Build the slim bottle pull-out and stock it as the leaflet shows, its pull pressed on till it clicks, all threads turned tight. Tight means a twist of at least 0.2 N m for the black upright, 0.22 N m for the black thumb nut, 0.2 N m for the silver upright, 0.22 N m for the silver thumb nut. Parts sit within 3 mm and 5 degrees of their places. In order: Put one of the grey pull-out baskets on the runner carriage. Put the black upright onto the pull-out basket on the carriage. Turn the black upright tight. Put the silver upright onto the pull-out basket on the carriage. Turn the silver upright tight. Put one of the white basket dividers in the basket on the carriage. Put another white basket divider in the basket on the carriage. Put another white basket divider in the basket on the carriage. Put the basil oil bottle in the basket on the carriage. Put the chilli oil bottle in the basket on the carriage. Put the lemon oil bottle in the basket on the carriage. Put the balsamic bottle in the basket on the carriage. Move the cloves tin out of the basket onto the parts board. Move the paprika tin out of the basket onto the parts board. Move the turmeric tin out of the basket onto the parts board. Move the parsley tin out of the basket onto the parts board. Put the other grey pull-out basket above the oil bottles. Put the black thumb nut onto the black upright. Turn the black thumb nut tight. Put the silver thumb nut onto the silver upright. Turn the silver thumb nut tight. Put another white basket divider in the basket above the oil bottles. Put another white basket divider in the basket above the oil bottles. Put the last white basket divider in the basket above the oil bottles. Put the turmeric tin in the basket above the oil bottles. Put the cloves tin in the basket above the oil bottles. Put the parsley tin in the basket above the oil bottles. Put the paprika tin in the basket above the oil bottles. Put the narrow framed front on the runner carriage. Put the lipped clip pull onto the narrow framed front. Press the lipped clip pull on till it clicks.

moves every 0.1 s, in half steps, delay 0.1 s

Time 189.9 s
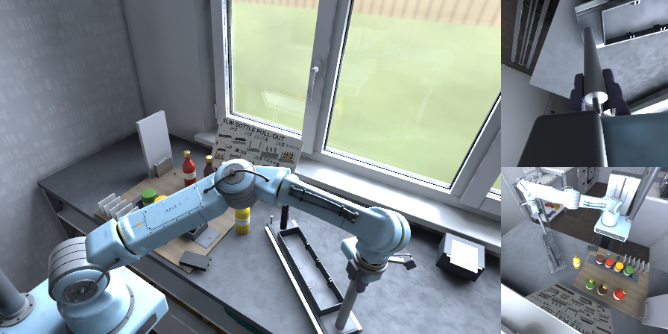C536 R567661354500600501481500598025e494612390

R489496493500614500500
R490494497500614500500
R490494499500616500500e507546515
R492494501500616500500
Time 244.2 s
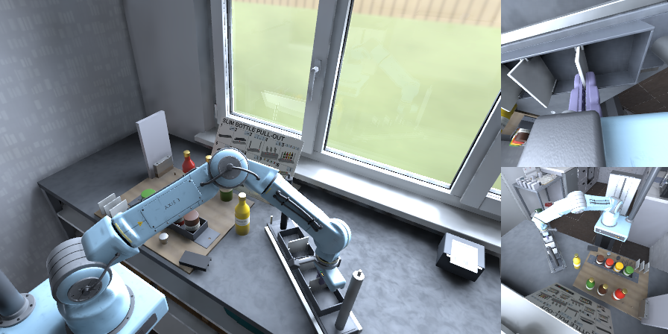C536 R557701385500600501532501405004e487611403

hold
R500498500
R500484504
R497466508e487484509
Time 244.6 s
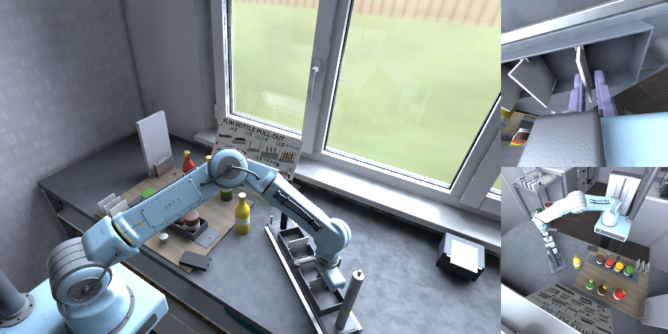C536 R557701385500600501532501405014e487611403

R493442513500498500500
R484426523500496500500
R462436549500488500500
R439456579500480500500
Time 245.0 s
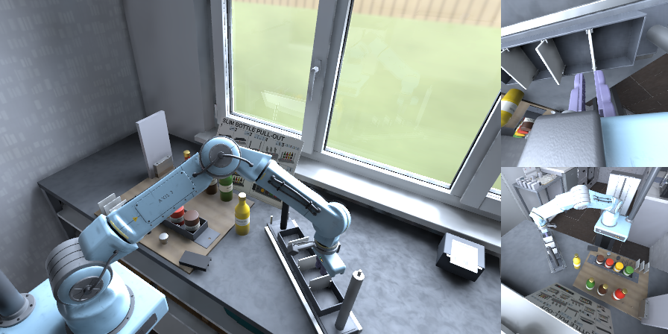C536 R554687389500600501535501406014e483604405

R430470597500478500500e429458555
R426476598500476502500e427466554
R428480599498476502500
R428478599500476500500
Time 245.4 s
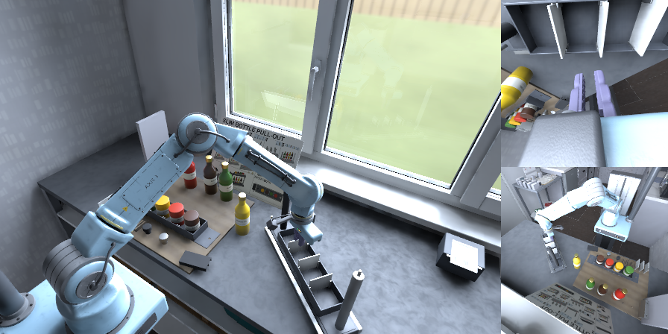C536 R538681410500600501551501414014e468593416

R428478599500476500500
R428478599500476500500
R428480599500476500500e431484533
R428478599500478500500e431490531
